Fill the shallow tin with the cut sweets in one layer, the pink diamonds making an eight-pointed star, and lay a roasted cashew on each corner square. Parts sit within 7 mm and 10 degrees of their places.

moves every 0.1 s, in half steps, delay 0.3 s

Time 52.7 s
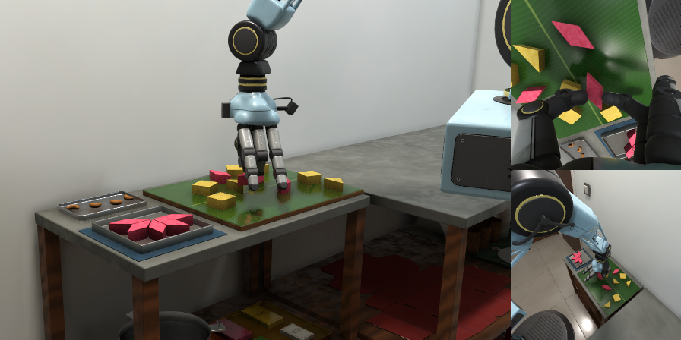C514 R499581567500600497528497404021t500475658i530608670m500520660r470611667e563418539

R425498437500542500500t500505497i500499501m500491496r500493503
R423498438500544500500i500496502r500496502
R423500438500544500500
R425500434500542500500i500498501r500497501
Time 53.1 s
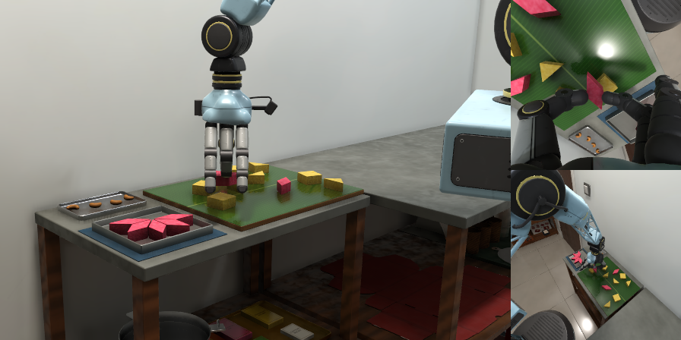C514 R485579556500600497501497400021t500476658i530607670m500520661r470601673e551417532

R423500436500542500500i500497502
R425498437500544500500i500496502
R425504437500544500500i500497502
R426510438501542501500
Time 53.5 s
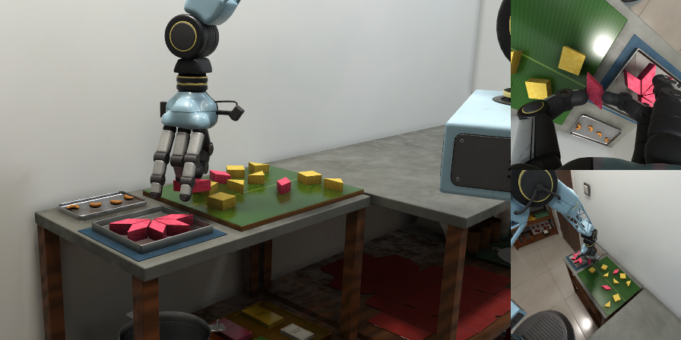C514 R469579542499600497468496405021t500475658i530604672m500520661r470597675e537418521

R437518448501534501500i500499500
R456522462500524500500i500500499
R475518480500514500500
Ri500498501
